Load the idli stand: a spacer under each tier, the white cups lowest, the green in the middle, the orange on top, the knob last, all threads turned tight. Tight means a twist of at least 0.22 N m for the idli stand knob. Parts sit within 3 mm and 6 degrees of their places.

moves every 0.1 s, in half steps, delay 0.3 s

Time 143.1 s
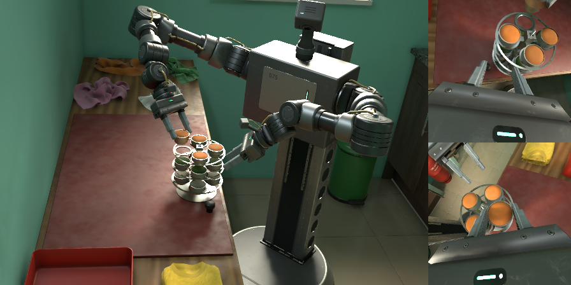C530 R492713628548571449427500432052e448652726 L527728607432571517523499597054e622670556

L500550461500542500500
L497550465500540500500
L486554480500538500500
L472554500500532500500
L456550525500524500500
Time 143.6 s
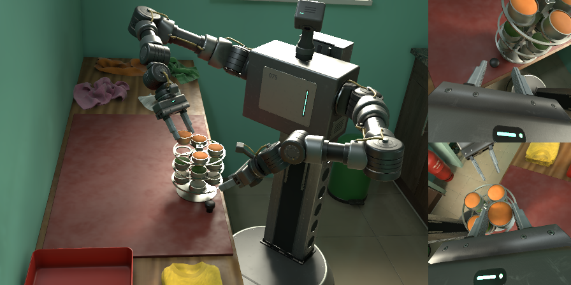C530 R493713628549571449428500431052e448652726 L527740597441571539555500583054e627680554

L447544541500514500500
L454530541498506501500
L469520531
L486506514
L496502506500500500500
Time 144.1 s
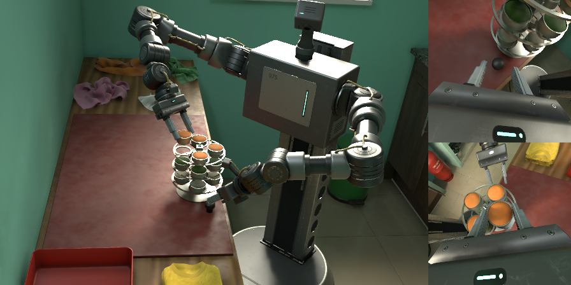C530 R493713628549571449428500431052e448652726 L518752601451571551572499570054e612687557

hold
hold
hold
R501510502 L500506500
R501522502 L502518499
R500534500 L502534499
